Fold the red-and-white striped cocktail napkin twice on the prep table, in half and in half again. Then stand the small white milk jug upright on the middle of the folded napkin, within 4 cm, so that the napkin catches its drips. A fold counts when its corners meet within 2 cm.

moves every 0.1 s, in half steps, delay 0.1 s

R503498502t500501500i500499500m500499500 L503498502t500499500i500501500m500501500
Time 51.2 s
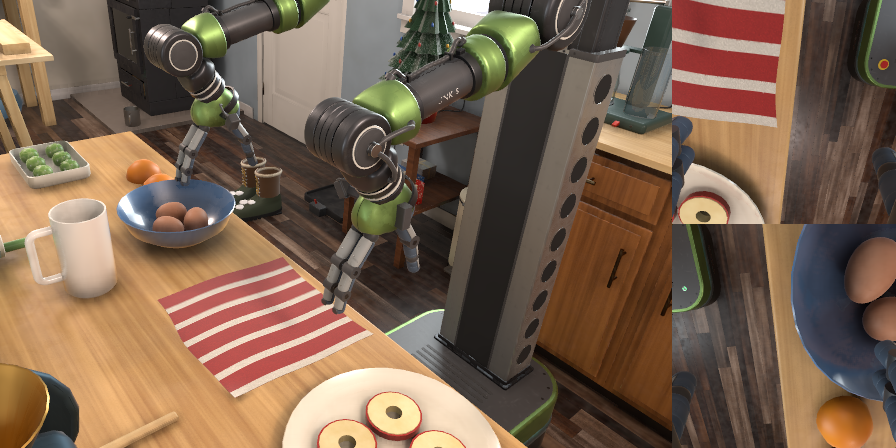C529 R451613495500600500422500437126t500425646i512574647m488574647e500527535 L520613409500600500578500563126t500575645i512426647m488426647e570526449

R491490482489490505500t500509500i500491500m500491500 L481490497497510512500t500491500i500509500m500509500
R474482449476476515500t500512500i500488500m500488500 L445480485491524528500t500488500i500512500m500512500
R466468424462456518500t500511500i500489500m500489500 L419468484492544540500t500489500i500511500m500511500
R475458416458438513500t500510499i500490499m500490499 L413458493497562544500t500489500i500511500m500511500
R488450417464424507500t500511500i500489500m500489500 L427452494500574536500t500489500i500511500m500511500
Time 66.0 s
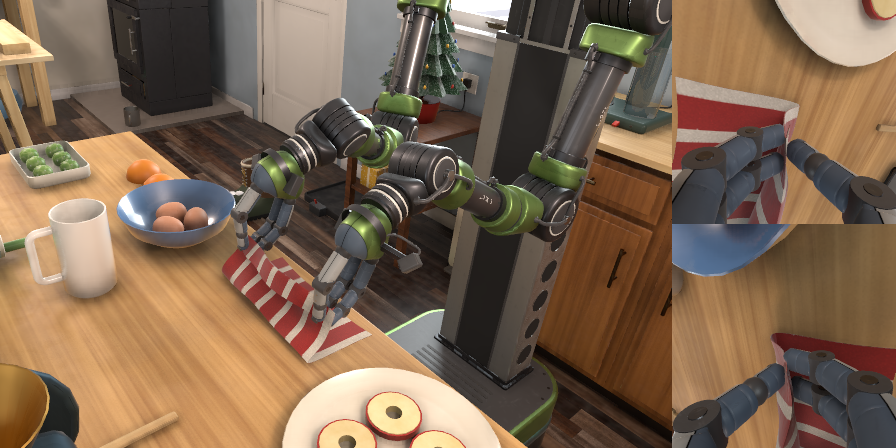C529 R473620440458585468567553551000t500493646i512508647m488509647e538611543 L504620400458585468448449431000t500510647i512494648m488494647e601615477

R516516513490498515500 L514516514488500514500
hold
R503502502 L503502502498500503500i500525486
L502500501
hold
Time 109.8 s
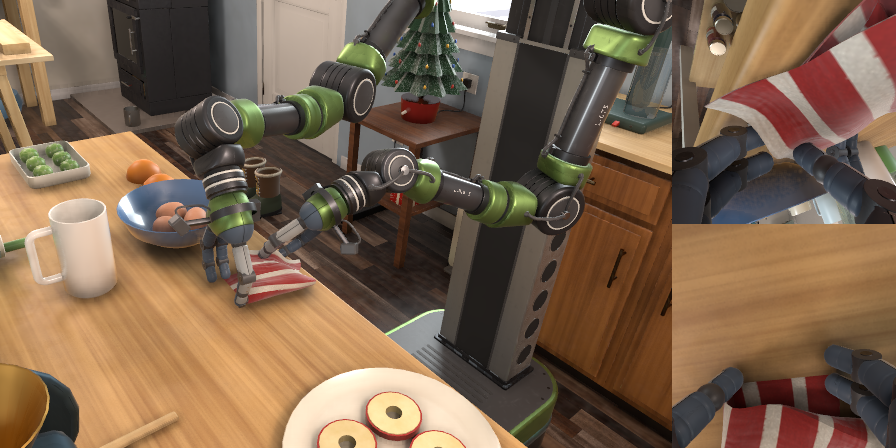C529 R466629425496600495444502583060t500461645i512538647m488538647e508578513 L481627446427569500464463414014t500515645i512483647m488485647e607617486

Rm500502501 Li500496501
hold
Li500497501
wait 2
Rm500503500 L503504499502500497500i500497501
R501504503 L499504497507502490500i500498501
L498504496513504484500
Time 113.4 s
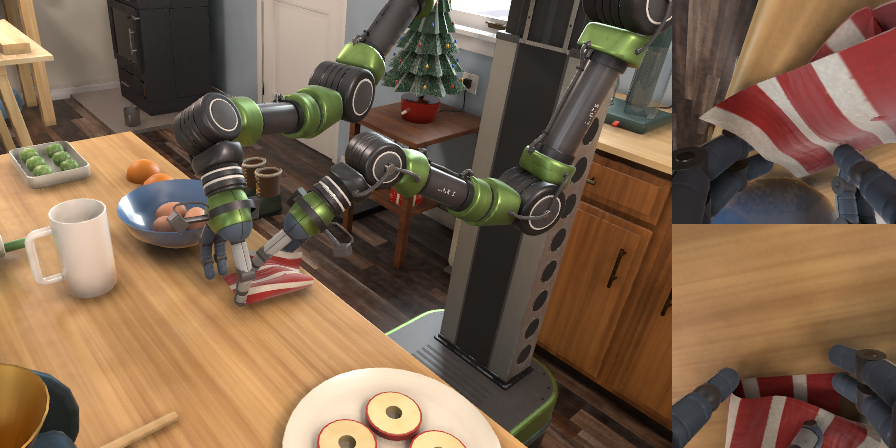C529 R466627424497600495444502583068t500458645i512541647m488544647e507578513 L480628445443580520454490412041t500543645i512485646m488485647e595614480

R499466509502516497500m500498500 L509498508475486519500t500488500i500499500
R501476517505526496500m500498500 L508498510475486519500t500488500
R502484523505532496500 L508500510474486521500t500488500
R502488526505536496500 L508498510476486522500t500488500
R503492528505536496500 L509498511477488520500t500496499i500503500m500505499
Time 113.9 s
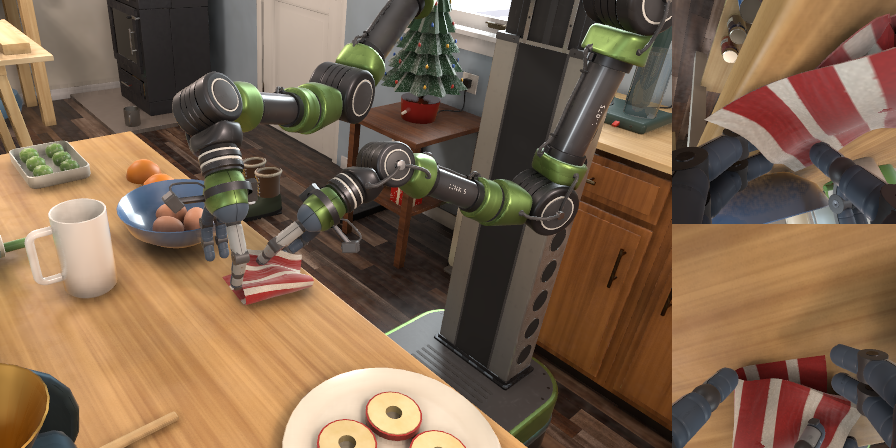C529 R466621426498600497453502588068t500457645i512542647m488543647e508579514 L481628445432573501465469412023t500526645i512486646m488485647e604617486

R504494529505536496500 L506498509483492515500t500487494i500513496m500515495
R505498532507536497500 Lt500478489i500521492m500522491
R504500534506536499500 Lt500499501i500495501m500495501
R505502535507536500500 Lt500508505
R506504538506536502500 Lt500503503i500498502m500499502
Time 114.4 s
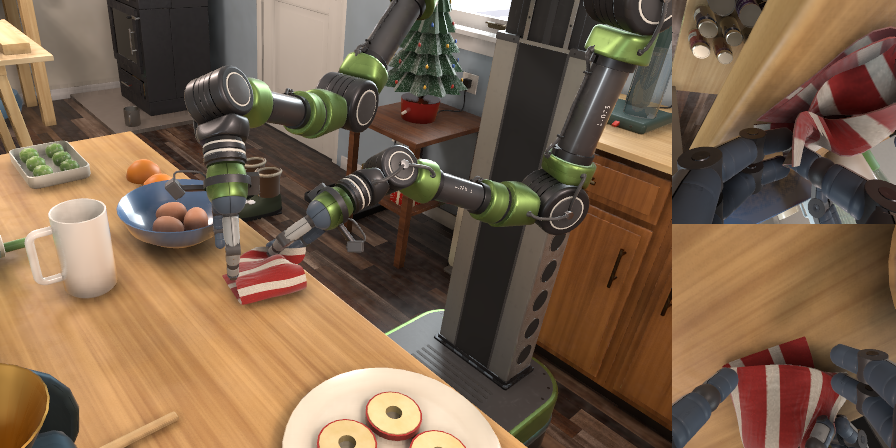C529 R466620432500600501477499597068t500457645i512542647m488542647e510585518 L482627446426566490473457414000t500510641i512497643m488497643e610618488

R507506536506534502500 Lt500502502i500495502m500494502
R506504531506530502500 Lm500496501
R503504524504522501500 Li500495501
R503500514503514499500
R502500508 L502500501i500497500
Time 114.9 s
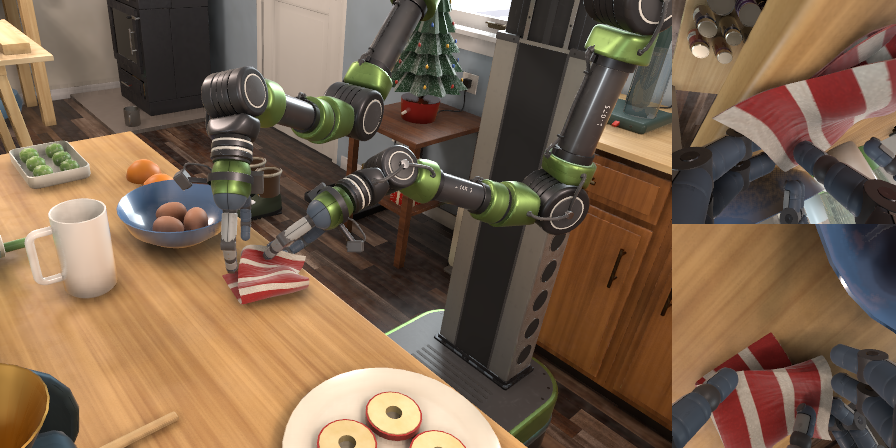C529 R467621439500600505499495600068t500457645i512542647m488542647e514591521 L482627446426566490473457414012t500516645i512488646m488486647e610618488

hold
Li500497501
Li500496501
hold
R501500503500502500500t500498500i500502500m500502500
R501502506502508501500
R502504508502514501500 Li500496502
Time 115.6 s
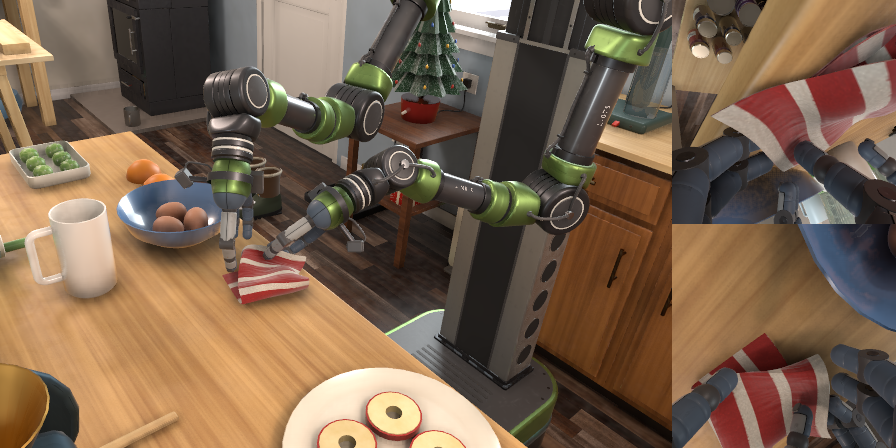C529 R467621440501600506502494600069t500456645i512543647m488543647e514591522 L482627446426566490473457414013t500516645i512486646m488485647e610618488

R502506511501522503500
R504508512499524502500 Li500495502
R504514512500522500500
R503524509500516500500
R501530506
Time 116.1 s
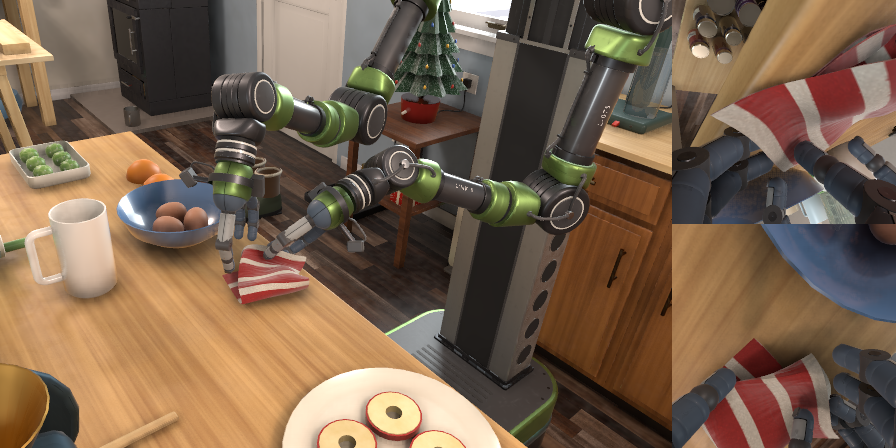C529 R467623441501600506516494599071t500455645i512543647m488544647e516593523 L482627446426566490473457414013t500516645i512486646m488485647e610618488

R501534503 Li500494502
R501534503
R501530503
R501522503
R501514503 Li500494502
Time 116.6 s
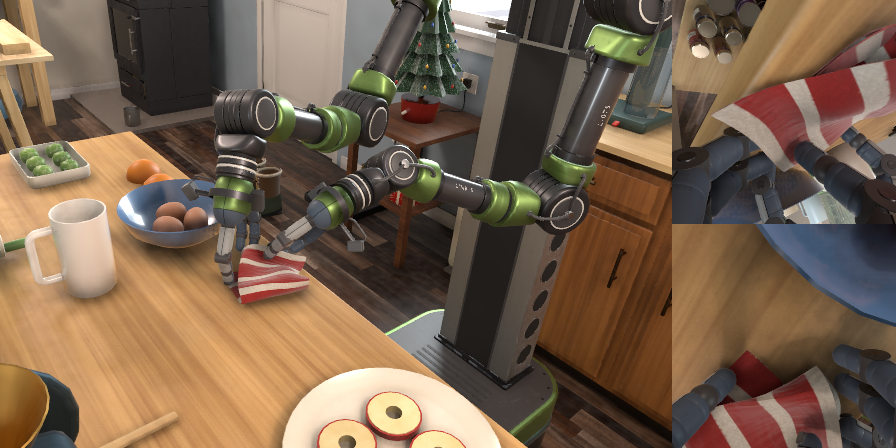C529 R467629442501600506518494598071t500456645i512544647m488544647e517595525 L482627446426566490473457414013t500516645i512486647m488485647e610618488

R501512503
R501508503t500498501 Li500494501
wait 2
Ri500491500m500490500
Ri500486501m500486501
Ri500487502m500487502
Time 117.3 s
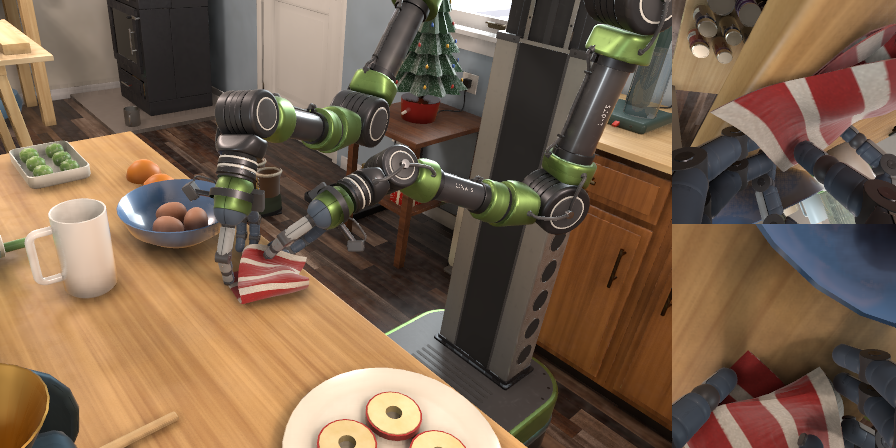C529 R467629442500600504518496598069t500456645i512542647m488542647e517596525 L482627446426566490473457414014t500516645i512485646m488485647e610618488

Ri500488501m500488501
Ri500487500m500487500
Ri500486499m500486499
Ri500486499m500486499 Li500495502
Ri500490499m500489499
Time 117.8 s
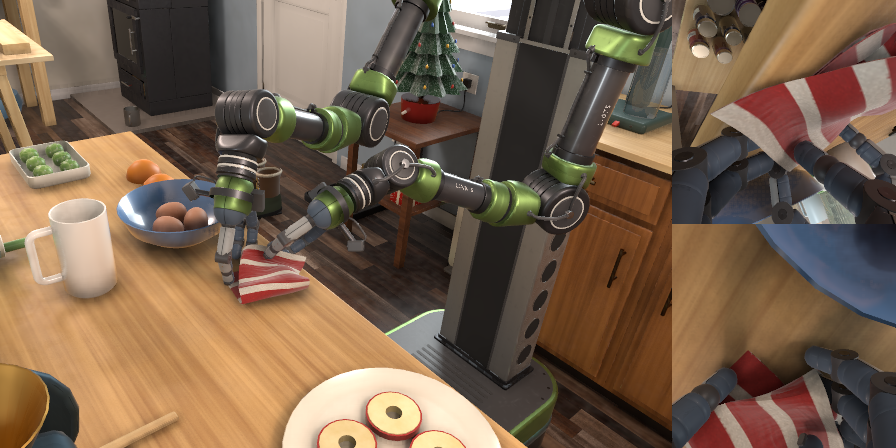C529 R467629442500600504518496598049t500456645i512522648m488522648e517596525 L482627446426566490473457414014t500516645i512485646m488485647e610618488

hold
hold
hold
hold
Ri500491496m500491496
Ri500486493m500487493
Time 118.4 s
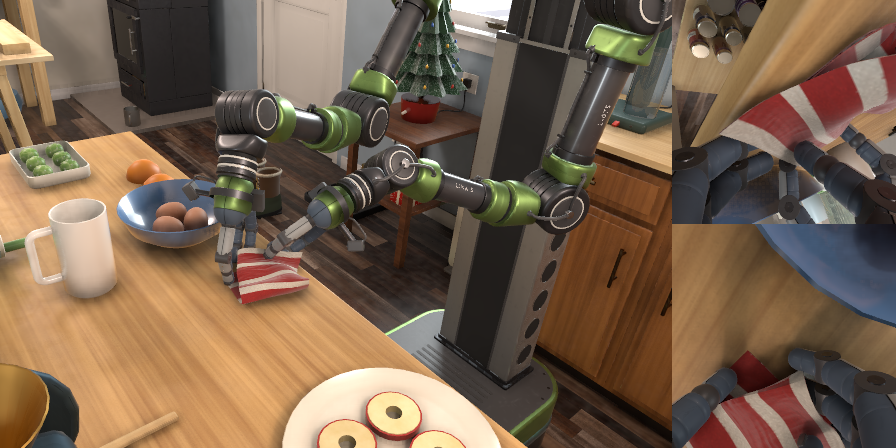C529 R467629442500600504518496598038t500456646i512512647m488511647e517596525 L482627446426566490473457414014t500516645i512485647m488485647e610618488

Ri500487493m500488493
Ri500491494m500491494
hold
hold
hold
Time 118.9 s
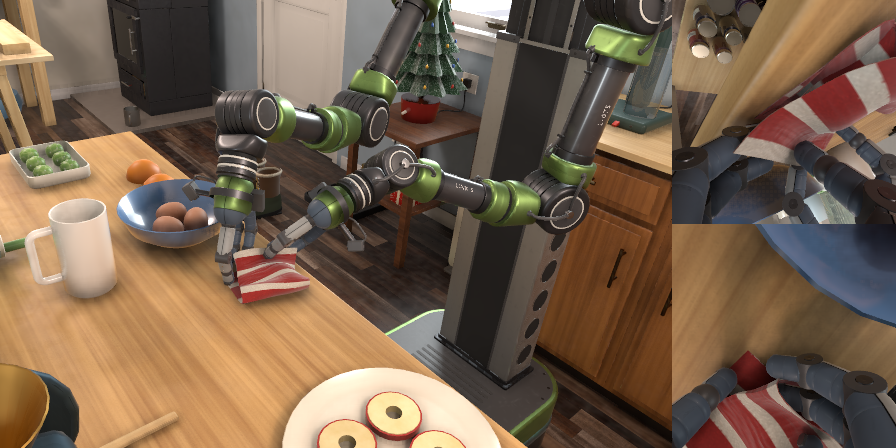C529 R467629442500600504518496598024t500456646i512497638m488498639e517596525 L482627446426566490473457414014t500516645i512485647m488485647e610618488

hold
Rm500499499
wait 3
Ri500519508
hold
Ri500517507
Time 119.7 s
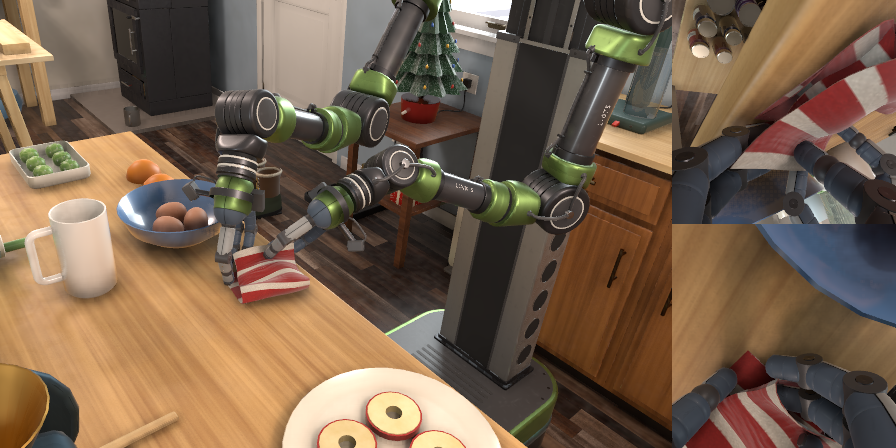C529 R467629442500600504518496598025t500456646i512499640m488497638e517596525 L482627446426566490473457414014t500516645i512485647m488485647e610618488

hold
Li500496502
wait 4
R502502501497500501500
R499502502494500501500 Li500495501
R498502499492500502500
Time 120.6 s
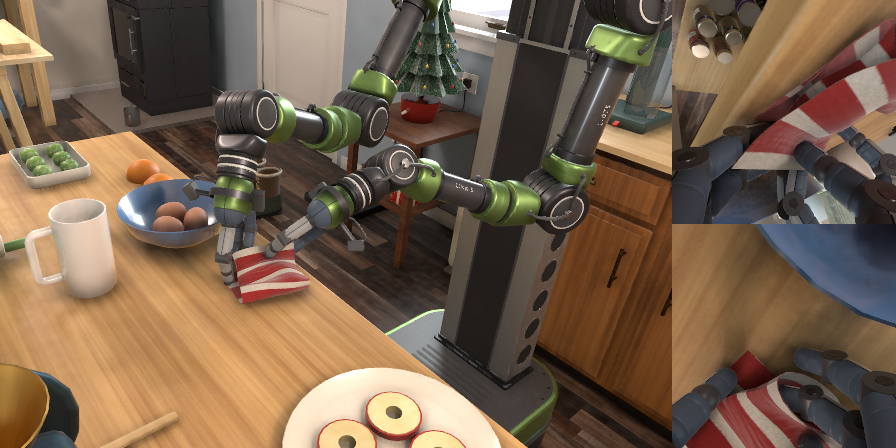C529 R467629442500600504518496598033t500456646i512516647m488497638e517596526 L482627446426566490473457414014t500516645i512485647m488485647e610618488

R494500494489500502500
R491498489
R486498486
R483498482
R483500482
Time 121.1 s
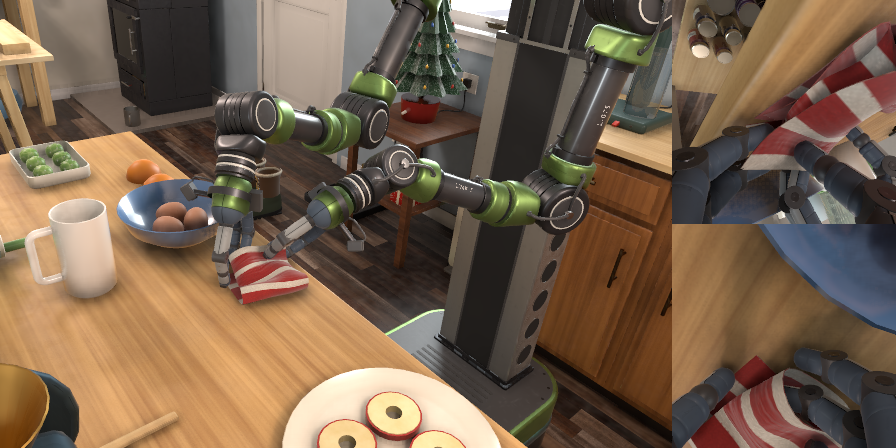C529 R466630440499600498518502598035t500454646i512516647m488496638e517597527 L482627446426566490473457414014t500516645i512485647m488485647e610618488

R489500488
R493500493
hold
hold
hold
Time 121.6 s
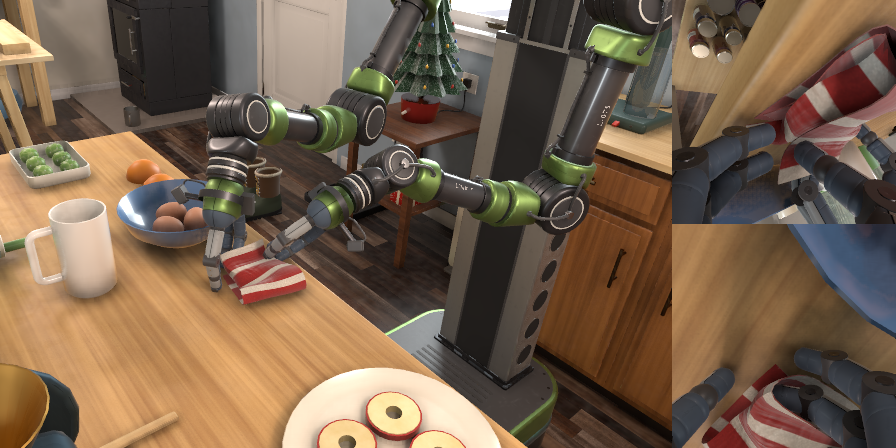C529 R463630437499600498518502598035t500454646i512516647m488496638e515594525 L482627446426566490473457414014t500516645i512485647m488485647e610618488

R502498501 L502498501
Ri500501500
hold
Li500496501
Ri500499500
Ri500499500 Li500497500
hold
R502498504494502501500 Li500498500
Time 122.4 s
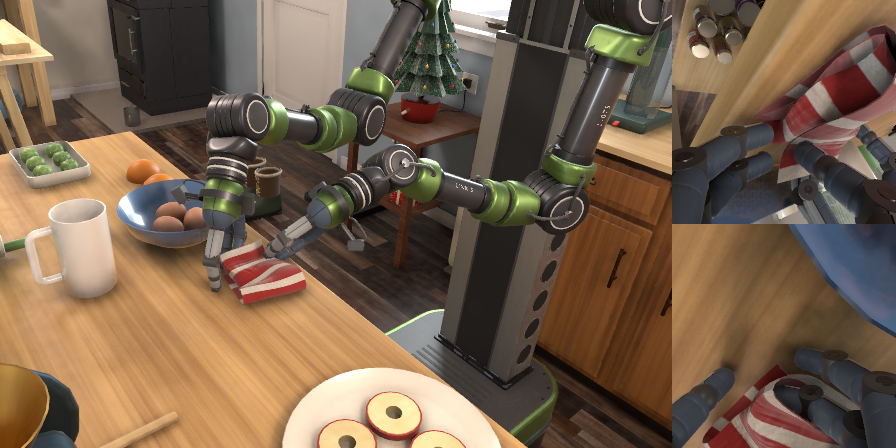C529 R463630437499600498518502598035t500454646i512516647m488496638e515594525 L482627446426566490473457414014t500516645i512484647m488485647e610618488

R503496507489502502500
R506496509481504504500 Li500499501
R507494512475504505500
R508494513474506507500
R508494517478506504500 Li500499501
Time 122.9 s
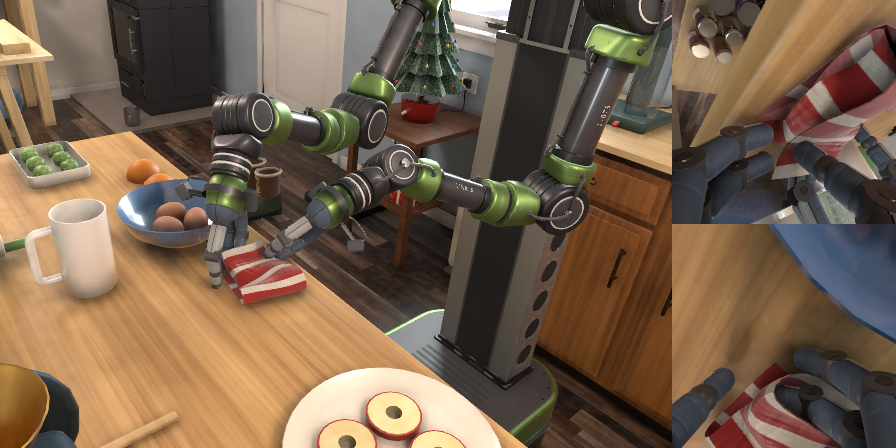C529 R464629438497599490520511597035t500454646i512516647m488496638e518598529 L482627446426566490473457414014t500516645i512484647m488485647e610618488

R512496522485506504500
R514496526492506502500 Li500500501
R516496530
R514496526500504500500 Li500499500
R510498521 Li500500499
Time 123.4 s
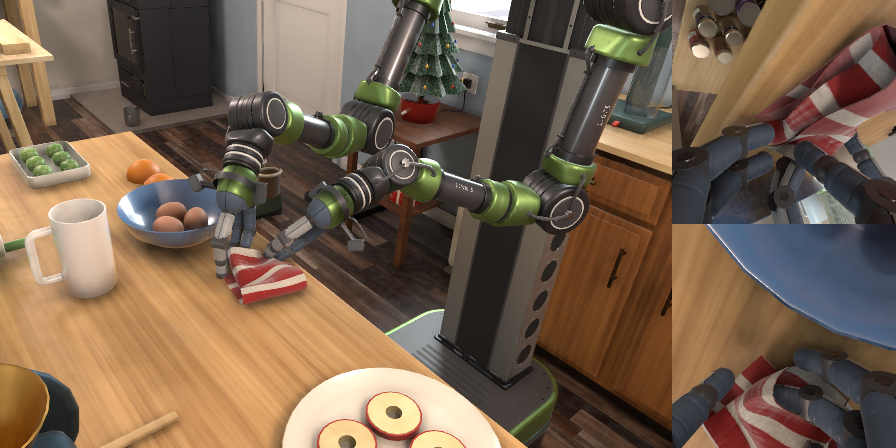C529 R466628442494598479523522595035t500454646i512516647m488496638e522604536 L482627446426566490473457414014t500516645i512485647m488485647e610618488

R507498512500502500500
R504500505
hold
hold
hold
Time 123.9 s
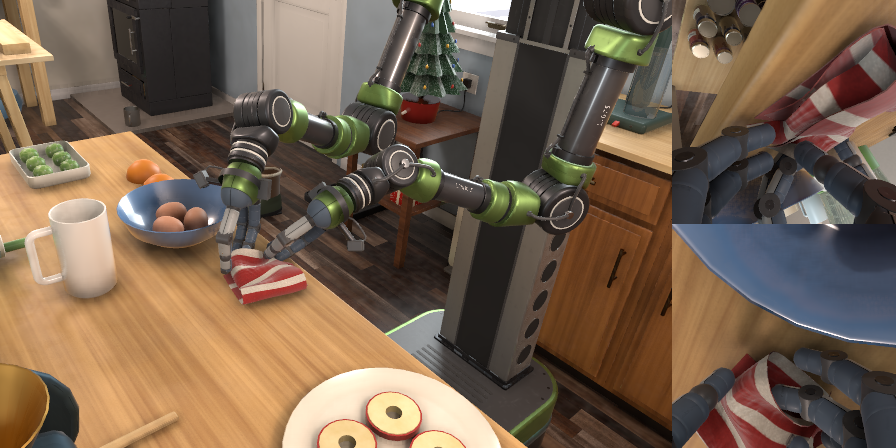C529 R467628444494598479525522595035t500454646i512516647m488496638e523606538 L482627446426566490473457414014t500516645i512485646m488485647e610618488

hold
R500496500506500499500
R500496500511500498500
R500494500518500495500
R500494500523500494500
R498494499526500493500
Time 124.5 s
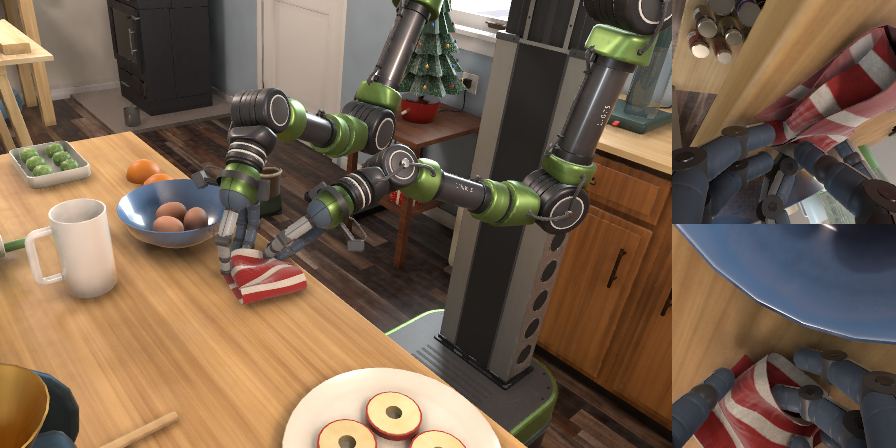C529 R467628444496599485525515596035t500454646i512516647m488496638e522604536 L482627446426566490473457414014t500516645i512485646m488485647e610618488

R500494500529500493500
R500496500529500493500 L506494506
R500498500529500493500 L511488509
R500500500529500493500 L520484513
R500500500526500493500 L526484515
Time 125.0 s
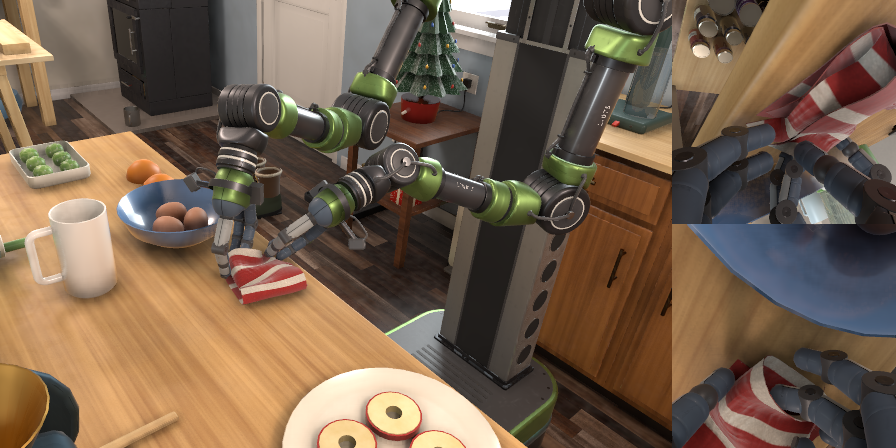C529 R466628444501600505525495597035t500454646i512516647m488496638e518598528 L483626447426566490473457414014t500516645i512485646m488485647e610618488

R500500500521500494500 L533486508
R502498501515500496500 L538490497
R502498501509500497500 L541492482
L539494471
R501502503503500499500 L538496465
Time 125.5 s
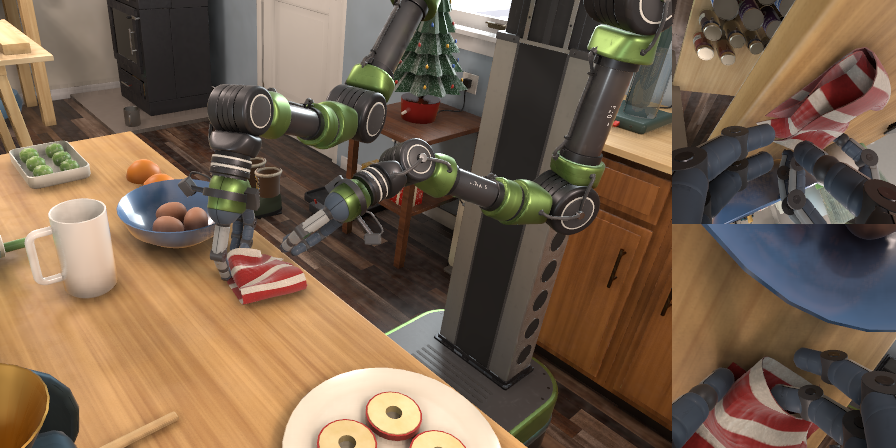C529 R466628444504598517525483595035t500454646i512516647m488496638e515592522 L490624447426566490473457414014t500516645i512485646m488485647e615618489

L534496463
L533498465
L528498468
L519498479
hold
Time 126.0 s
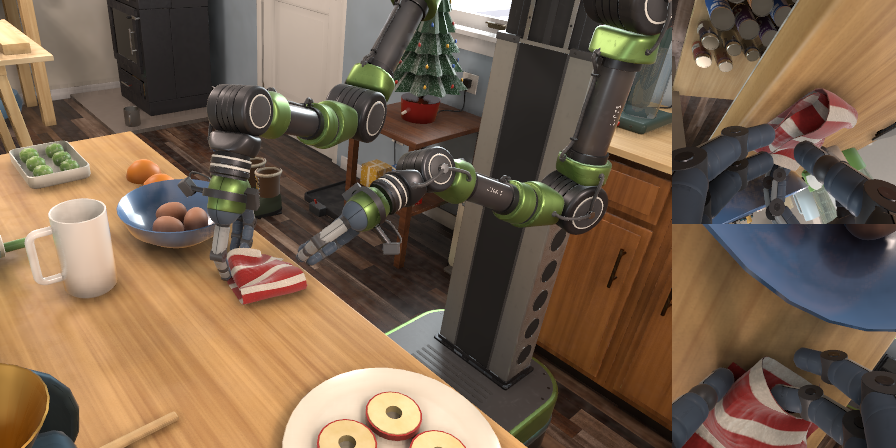C529 R466628444504598517525482595035t500454646i512516647m488496638e515591521 L496623440426566490473457414014t500516645i512485646m488485647e620619490

hold
L502498501
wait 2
Lt500518500m500488500
Lm500484502
Lm500484502
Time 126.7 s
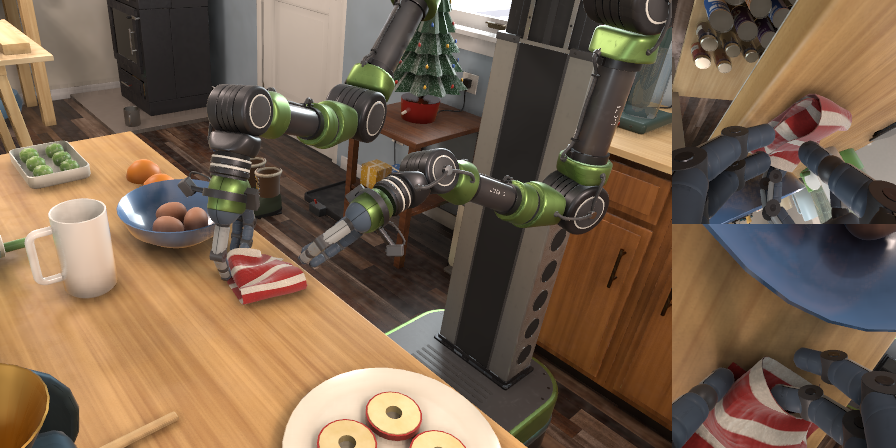C529 R466628444504598517525482595035t500454646i512516647m488496638e515591521 L497623439426566490473457414025t500524646i512485646m488480647e620619490

Lm500483501
Lm500485499
Lm500486498
Lm500488498
hold
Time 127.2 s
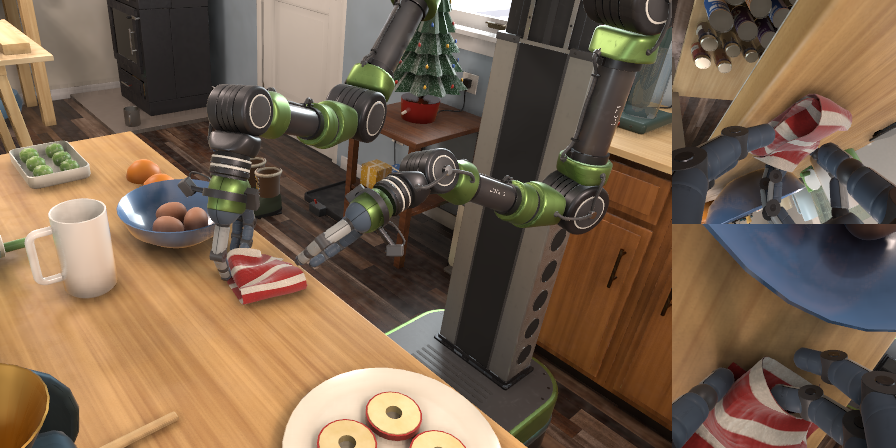C529 R466628444504598517525482595035t500454646i512516647m488496638e515591521 L497623439426566490473457414046t500534645i512485646m488457647e620619490

hold
hold
L496500507503506502500
L489502512507510507500
L482504519514518512500
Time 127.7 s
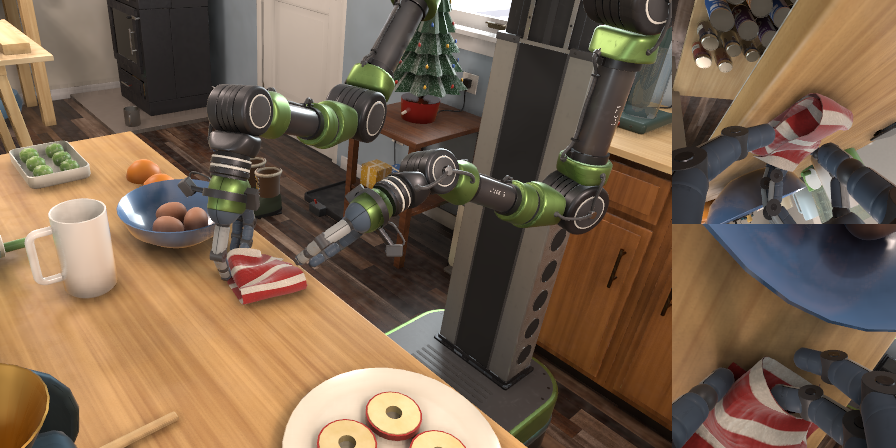C529 R466628444504598517525482595035t500454646i512516647m488496638e515591521 L497623439425566491472457414049t500534645i512485646m488451646e620619490

L476504525516522516500
L472504527516522513500
L469506528512516511500
L468506527
L470508523
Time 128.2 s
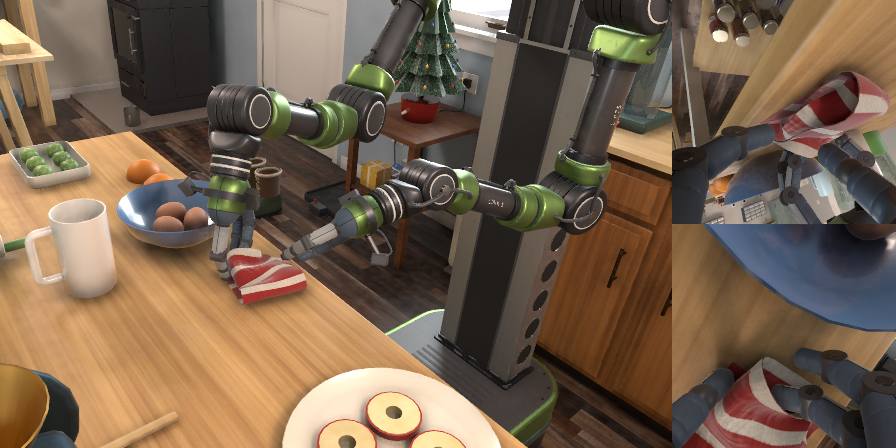C529 R466628444504598517525482595035t500454646i512516647m488496638e515591521 L491625444420560507465463414049t500534645i512485646m488451646e619619490

L477506516
L488502511
hold
hold
hold
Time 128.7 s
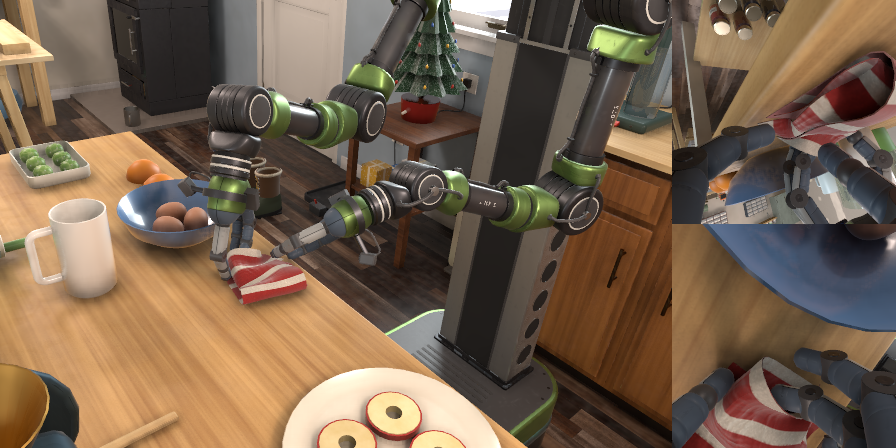C529 R466628444504598517525482595035t500454646i512516647m488496638e515591521 L488626446420559508464463414049t500534645i512485646m488451646e617618489

L511498488
L521496473
L531494461499502502500
L534492456
L527492453
L513494451
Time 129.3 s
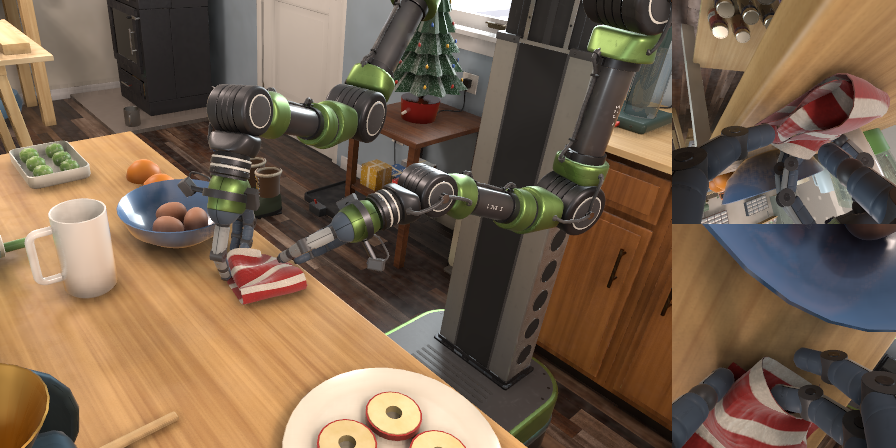C529 R466628444504598517525482595035t500454646i512516647m488496638e515591521 L491625441420559509464463414049t500534645i512485646m488451646e618618489

L498496456
L487498462
L481498468
L478498471
L485500473
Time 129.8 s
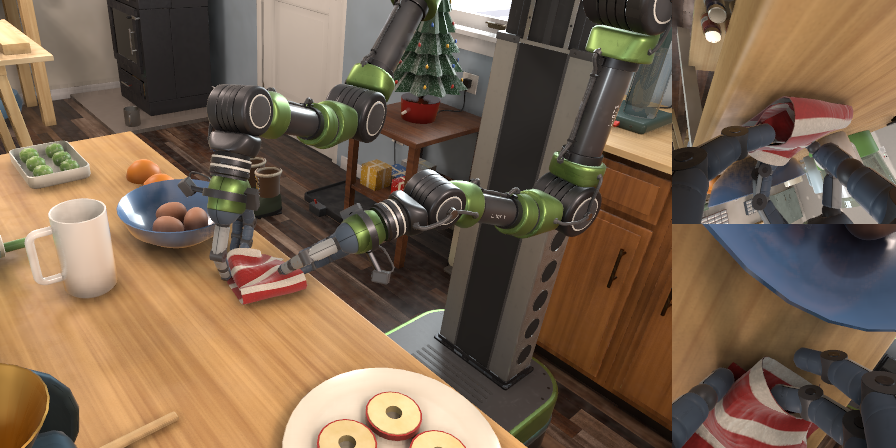C529 R466628444504598517525482595035t500454646i512516647m488496638e515591521 L491624433419558509464463415049t500534645i512485646m488451646e615618487

L491498474
L500500476
L506500477
L510500478
L512500482
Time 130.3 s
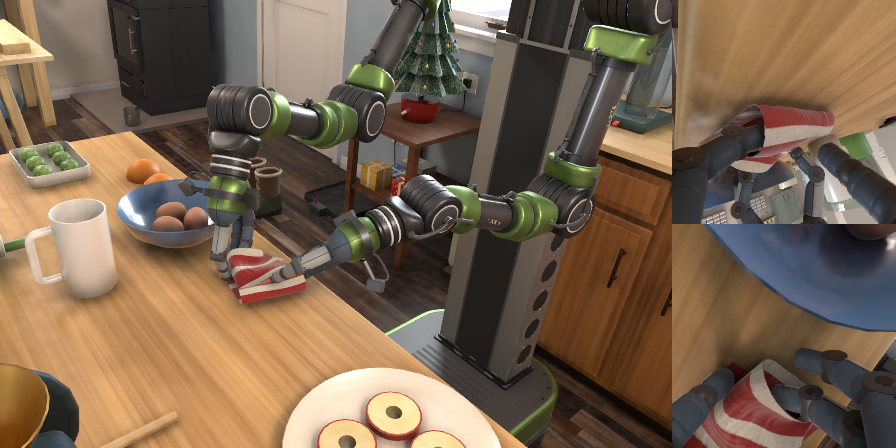C529 R466628444504598517525482595035t500454646i512516647m488496638e515591521 L490624427419559509464463415049t500534645i512485646m488451646e611618484

L509500487
hold
hold
hold
hold
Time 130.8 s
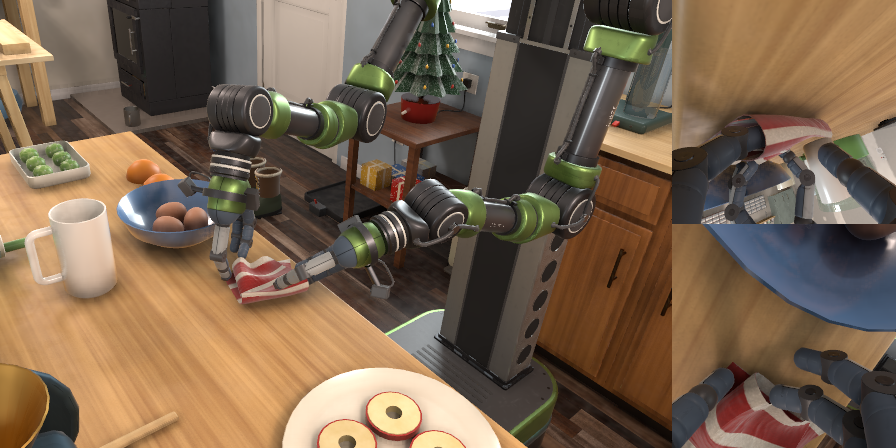C529 R466628444504598517525482595035t500454646i512516647m488496638e515591521 L491625424419558509464463415049t500534645i512485646m488451646e611618484

hold
L505498496
L510500492501498498500
L516500494
L522500500
L527500511
L531498518
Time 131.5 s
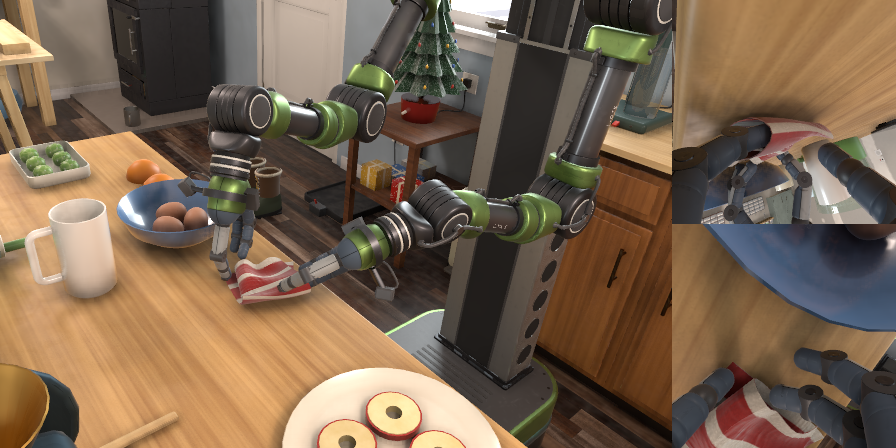C529 R466628444504598517525482595035t500454646i512516647m488496638e515591521 L493625423420559508464464414049t500534645i512485646m488451646e612618484

L535496531498500499500
L535492541497498498500
L527486557494494494500
L516480566489492491500
L508476568488490489500
